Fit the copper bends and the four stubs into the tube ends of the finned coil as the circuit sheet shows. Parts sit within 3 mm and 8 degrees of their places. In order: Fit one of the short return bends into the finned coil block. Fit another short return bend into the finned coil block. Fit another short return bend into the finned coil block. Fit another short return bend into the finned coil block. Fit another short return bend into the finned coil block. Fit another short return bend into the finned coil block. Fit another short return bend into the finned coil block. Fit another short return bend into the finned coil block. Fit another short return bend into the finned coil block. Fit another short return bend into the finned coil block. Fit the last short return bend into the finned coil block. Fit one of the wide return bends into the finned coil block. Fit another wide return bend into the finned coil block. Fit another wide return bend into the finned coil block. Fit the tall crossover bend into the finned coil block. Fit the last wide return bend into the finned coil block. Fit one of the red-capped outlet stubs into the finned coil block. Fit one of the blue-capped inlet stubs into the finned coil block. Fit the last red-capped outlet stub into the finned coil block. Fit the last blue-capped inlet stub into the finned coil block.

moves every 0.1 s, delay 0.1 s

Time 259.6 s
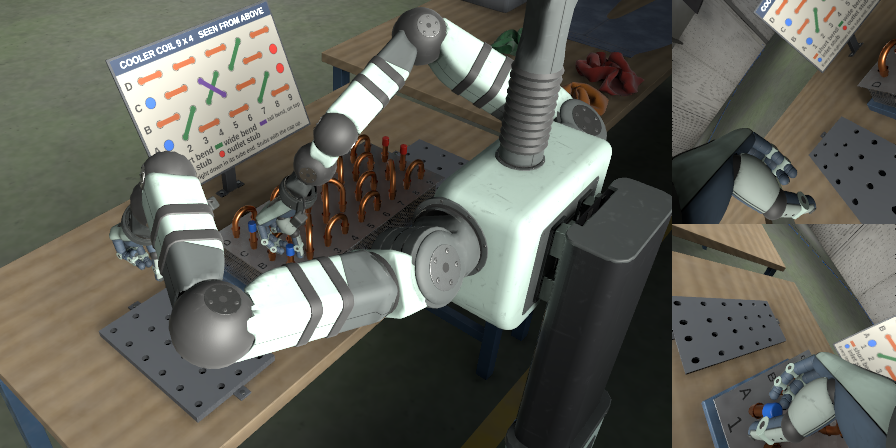C539 R476701481516598491409518536022t515500604i518536598m504534593r492528556e536614515 L425680450501600499574499433018t513496604i516465598m504465594r492473557e469631374

Rt499497500
Rt502500500
Rt502501500
Rt499502500
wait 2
R502488500t499501500
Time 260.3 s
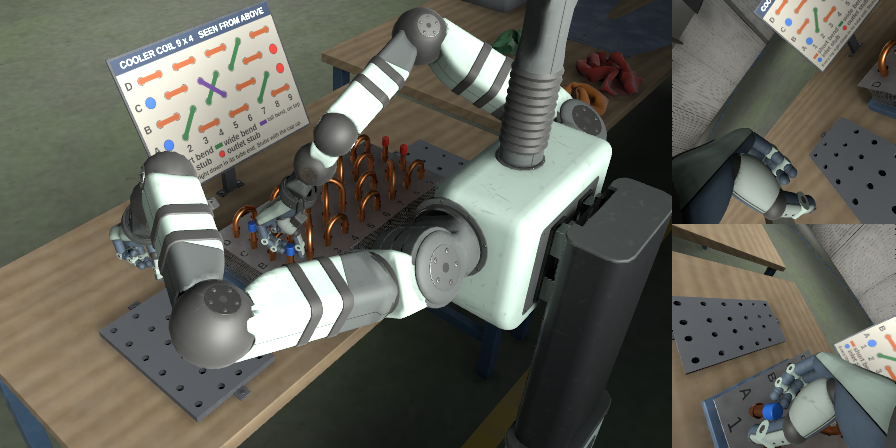C539 R476701481516598491409518536023t513499604i518535597m504535594r492528556e536614515 L425680450501600499574499433018t513496604i516465598m504465594r492473557e469631374

R502476500
R502468500
R502465500
R502466500
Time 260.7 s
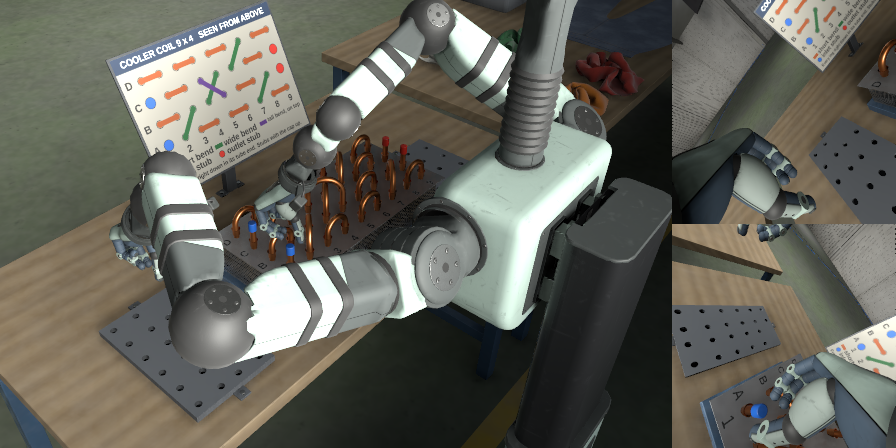C539 R476691481516598491409518536022t513500604i518535597m504535594r492528556e539609515 L425680450501600499574499433018t513496604i516465598m504465594r492473557e469631374

R502471500
R502484500
R501494500
R501499500
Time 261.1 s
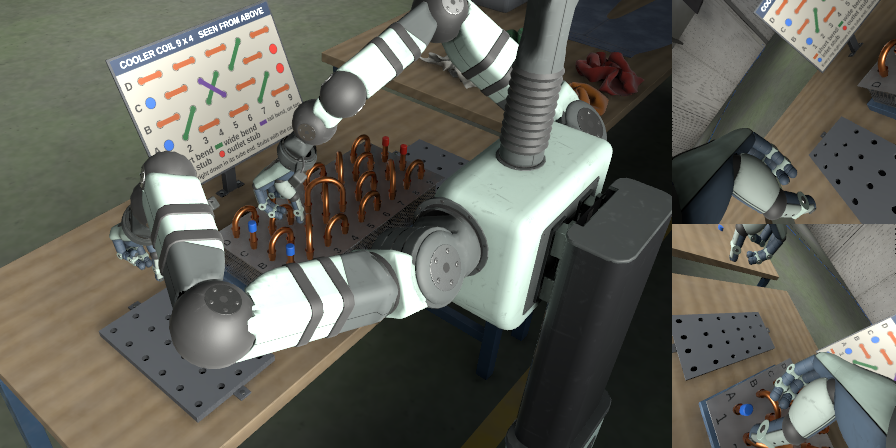C539 R476681481516598491409518536022t513500604i518535597m504535594r492528556e543603514 L425680450501600499574499433018t513496604i516465598m504465594r492473557e469631374

hold
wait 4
R502500500
hold
hold
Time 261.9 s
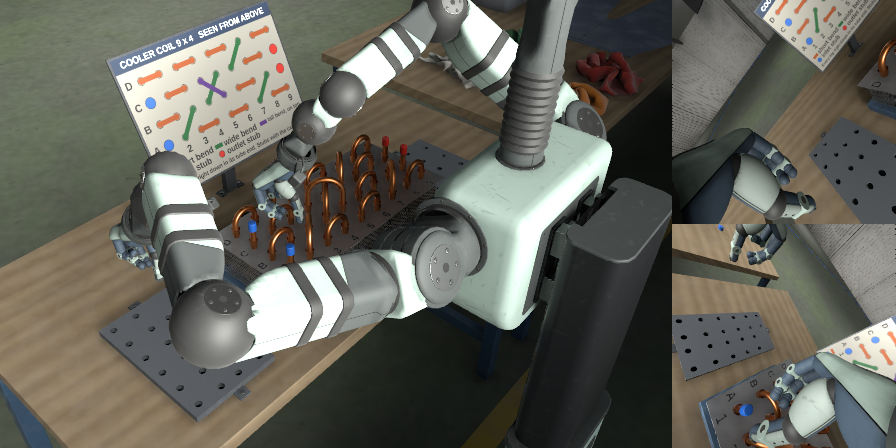C539 R476681481516598491409518536022t513500604i518535597m504535594r492528556e543603514 L425680450501600499574499433018t513496604i516465598m504465594r492473557e469631374

hold
R509499509t500511500i502529508m499530511r499513532 Lt500487500i500477507m499476510r499490531
R516498519500501501500t500508500i501534508m499534511r498538546e509499520 Lt500490500i500475508m499471511r497467544
R520498526500503501500t500502500i499532506m499529508r498543538 Lt500496500i501476506r499464538
R521499528501503501500t500494500i498521501m500520502r499536515 Lt500506500i502480502m500482502r499467516
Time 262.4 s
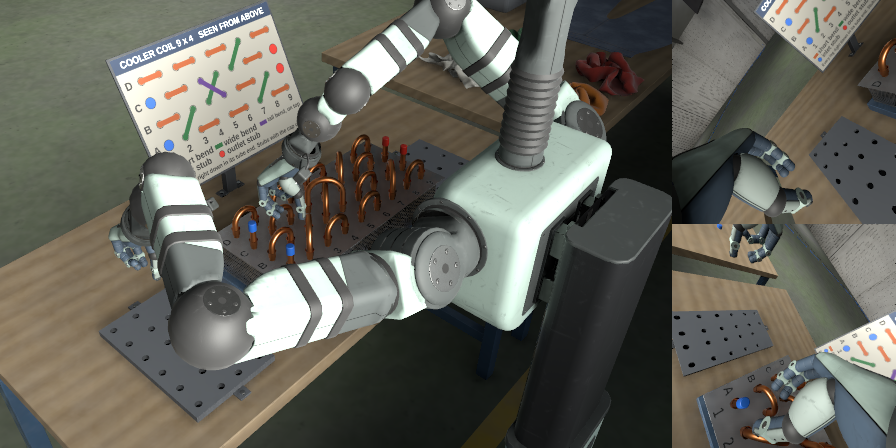C539 R478681485515598491409518537037t512507604i520557605m504557603r491537587e545603518 L425680450501600499574499433027t513488605i516448604m504447603r491465585e469631374

R523499529501503501500t500490500i499515500m500516501r499519503 Lt500510500i501483500m500486500r499477504
R523498530501503501500t500489500i499511500m500515500r500516500 Lt500511500i501485500m500486500r499482501
R524498531501503501500t500489499i500511499m500513500r500514500 Lt500511500i500487500m500488500r499485500
R526498533501503501500t500492499i500509499m500509500r500513499 Lt500511500i500489500m500488500r500487500
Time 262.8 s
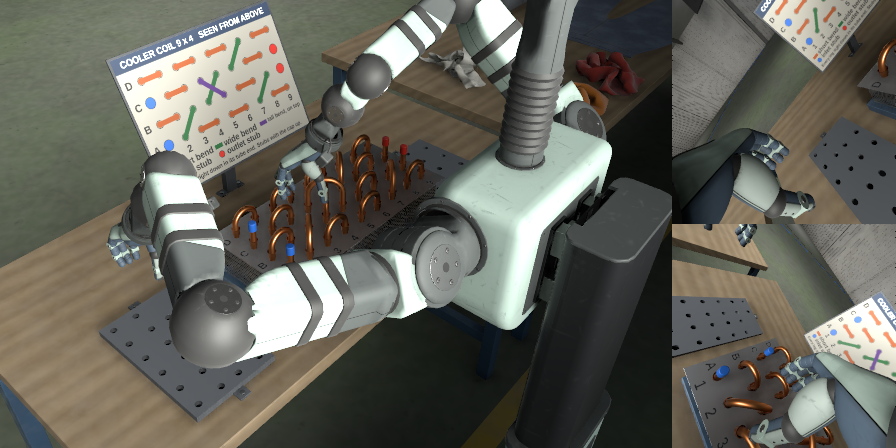C539 R487681497513599491410516541070t512498604i518581606m503580606r490576603e553601529 L425680450501600499574499433057t512496605i517426606m503426605r490427602e469631374

R527499536501503501500t500495499r500509500e526501528 Lt500511499i500492499m500489500r500491500
R528498537501503501500e528503528 Lt500508498i500494498m500492499r500494500
R529498537501503501500e531503526 Lm500495500r500495500
R529498538502504501500e534503523 Lm500498500
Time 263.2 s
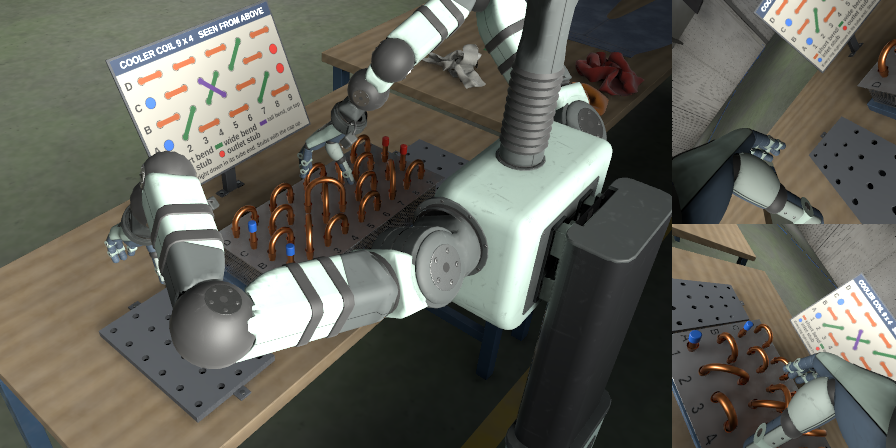C539 R497680512511599492412514545080t512489603i518588605m503589606r490590602e564600540 L425680450501600499574499433080t512509604i517415606m503412605r489413602e469631374

R529498538502504501500e536505522
R529498539501504501500e538508522
R529499539501504501500e540510521
R530499540501504501500e541512519
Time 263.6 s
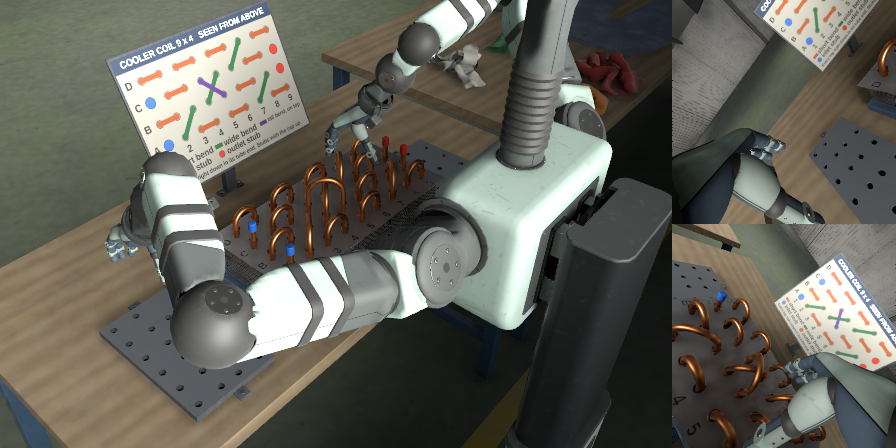C539 R509679529509599493414511550080t512489603i518588605m503589606r490591602e580603550 L425680450501600499574499433080t512511603i517415606m503410605r489410602e469631373

R530499539501503501500e541514516
R529498539502503502500e541516514
R529498539502504502500e540519511
R529498538501504501500
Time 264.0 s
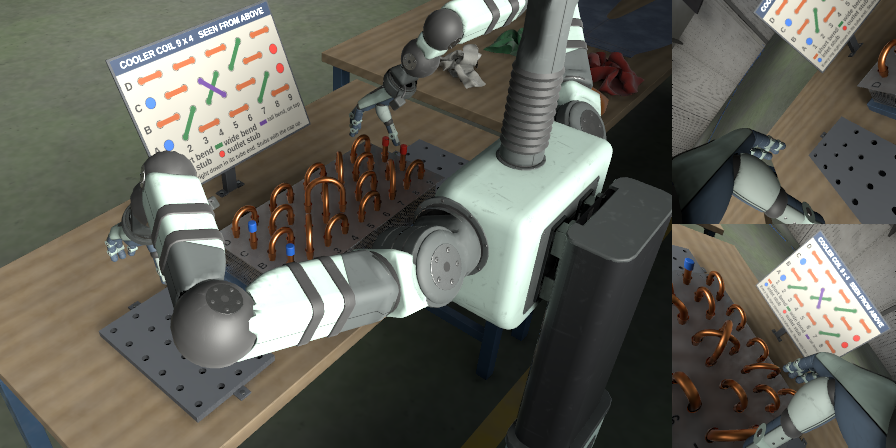C539 R520679546506600495417508555080t512489603i518588605m503589606r490591602e598608557 L425680450501600499574499433080t512511603i517415605m503410605r489410602e469631373

R528498537501504501500
R527499536501503501500
R526499535502503501500
R526499534502503501500
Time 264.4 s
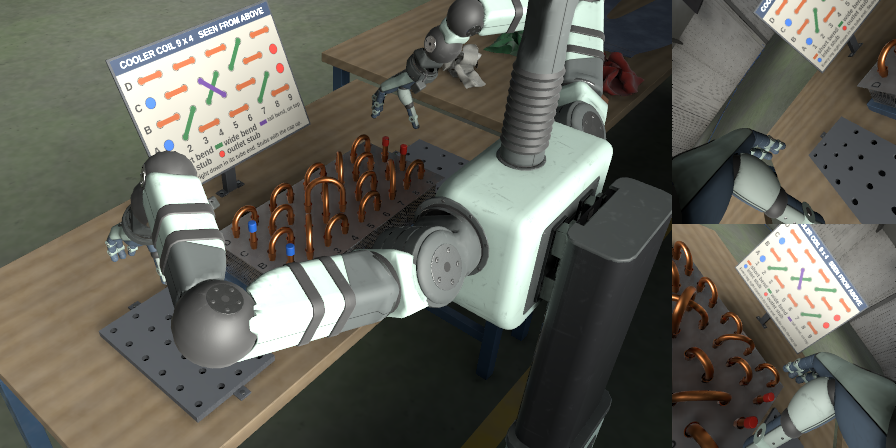C539 R532678563504600496420506559080t512489603i518588605m503589606r490591602e615617560 L425680450501600499574499433080t512511603i517415605m503410605r489410602e469631373

R524498532501503501500
R523498531501503501500
R521498529501503501500
R520499527501503501500
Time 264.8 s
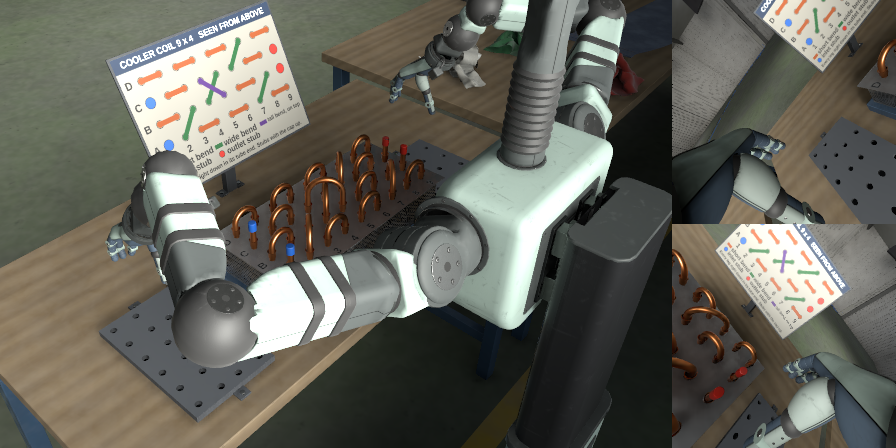C539 R542678577502600498422503563080t512489603i518588605m503589606r490591602e626626560 L426680450501600499574499433080t512511603i517414605m503410605r489410602e469631374

R519499524501503501500
R517499521
R510499512501501500500
hold
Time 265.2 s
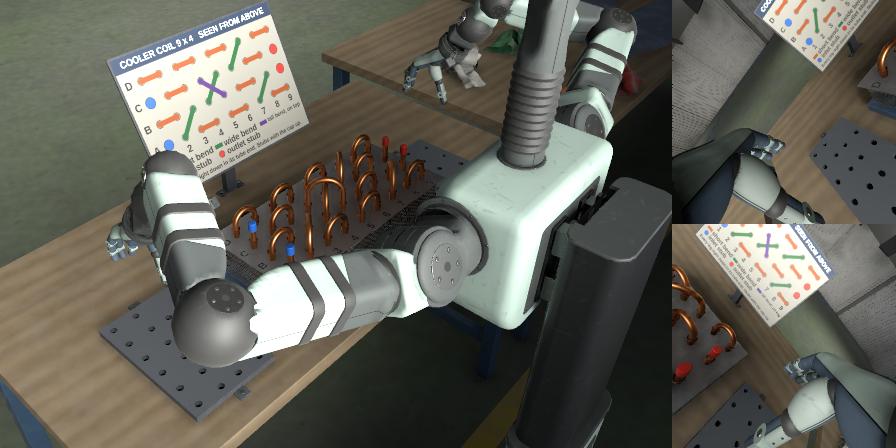C539 R549677588501600498425502566080t512489603i518588605m503589606r490591602e632632559 L426680450501600499574499433080t512511603i517414605m503410605r489410602e469631374

hold
hold
R501499499
hold
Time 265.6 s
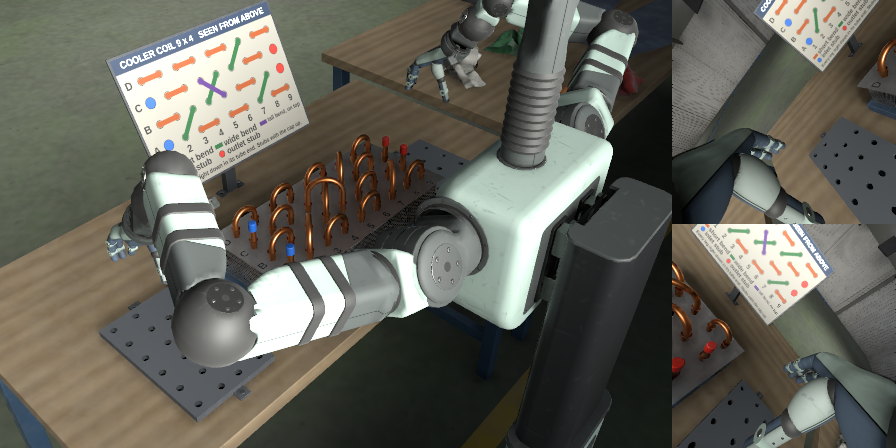C539 R550677589501600499425501566080t512489603i518588605m503589606r490591602e632632559 L425680450501600499574499433080t512511603i517414605m503410605r489410602e469631374

hold
hold
hold
hold
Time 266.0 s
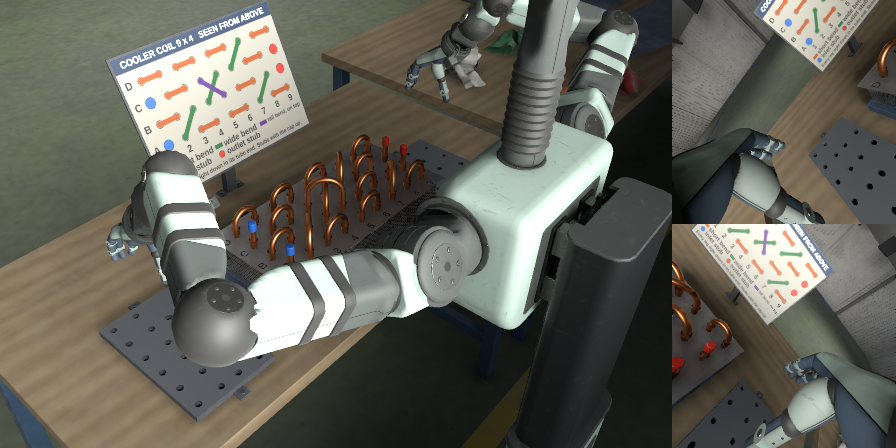C539 R550677590501600499425501566080t512489603i518588605m503589606r490591602e632632559 L426680450501600499574499433080t512511603i517414605m503410605r489410602e469631374

hold
hold
hold
hold
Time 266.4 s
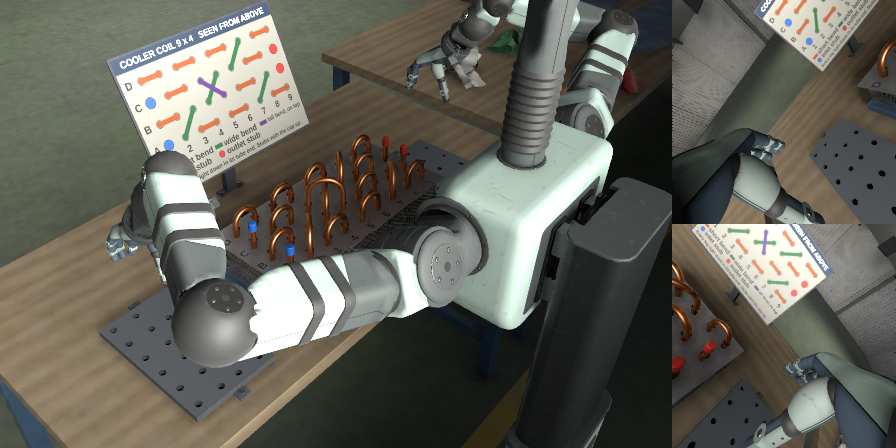C539 R550677589501600499425501566080t512489603i518588605m503589606r490591602e632632559 L425680450501600499574499433080t512511603i517414605m503410605r489410602e469631374

hold
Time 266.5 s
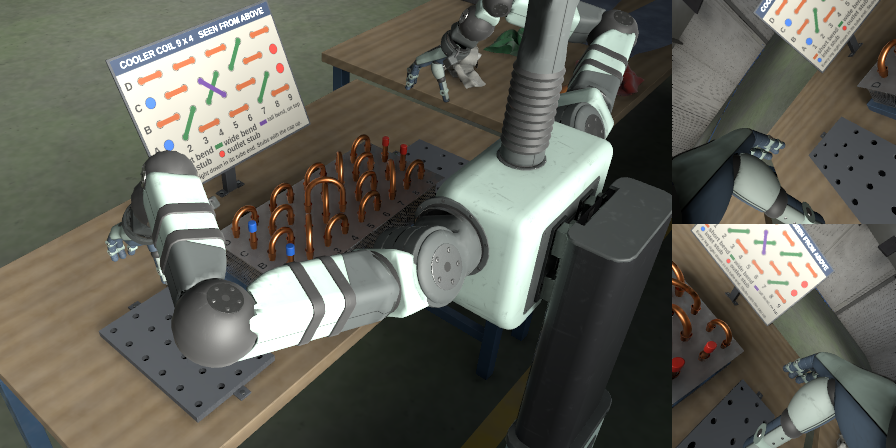C539 R550677589501600499425501566080t512489603i518588605m503589606r490591602e632632559 L426680450501600499574499433080t512511603i517413605m503410605r489410602e469631374

hold
hold
hold
hold
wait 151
done
